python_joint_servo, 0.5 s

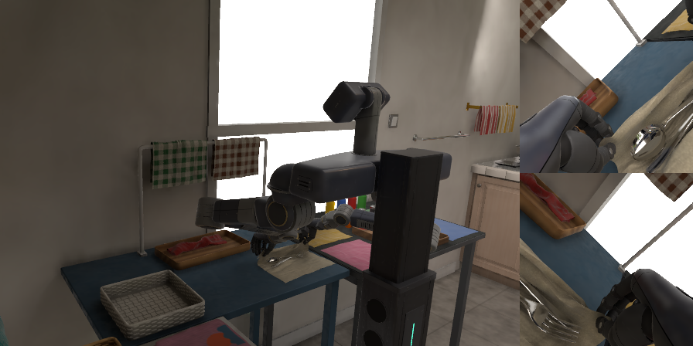R joints 86 48 -103 108 23 -40 24, 512 -260 52, 33 1 -94, 93 18 32, 0, tips 16 42 122, 21 56 125, 4 56 125, -13 51 122, -28 53 110. L joints 10 73 -112 96 12 -76 100, 502 -39 51, 32 0 -95, -93 17 -31, 0, tips 15 -44 122, 21 -56 126, 4 -53 124, -13 -49 121, -28 -52 109. Torso joints 564. Base. Camera -689 894 706, 78 -59 -22, -59 -80 4
right.servo_j([1.509, 0.832, -1.799, 1.878, 0.407, -0.698, 0.419])
right.gripper.move(0.000)
right.move_thumb(0.016, 0.042, 0.122)
right.move_index(0.021, 0.056, 0.125)
right.move_middle(0.004, 0.056, 0.125)
right.move_ring(-0.013, 0.051, 0.122)
right.move_little(-0.028, 0.053, 0.110)
left.servo_j([0.180, 1.280, -1.957, 1.676, 0.210, -1.319, 1.742])
left.gripper.move(0.000)
left.move_thumb(0.015, -0.044, 0.122)
left.move_index(0.021, -0.056, 0.126)
left.move_middle(0.004, -0.053, 0.124)
left.move_ring(-0.013, -0.049, 0.121)
left.move_little(-0.028, -0.052, 0.109)
torso.move(0.564)
base.move(0.000, 0.000, 0.000)

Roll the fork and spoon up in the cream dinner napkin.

right.servo_j([1.770, 0.742, -1.995, 1.931, 0.243, -0.512, 0.390])
right.move_thumb(0.017, 0.058, 0.116)
right.move_index(0.020, 0.044, 0.121)
right.move_middle(0.004, 0.050, 0.122)
right.move_ring(-0.013, 0.050, 0.122)
right.move_little(-0.028, 0.052, 0.110)
left.servo_j([0.144, 1.224, -2.056, 1.728, 0.017, -1.460, 1.868])
left.move_thumb(0.017, -0.059, 0.115)
left.move_index(0.020, -0.044, 0.121)
left.move_middle(0.004, -0.050, 0.123)
left.move_ring(-0.013, -0.050, 0.121)
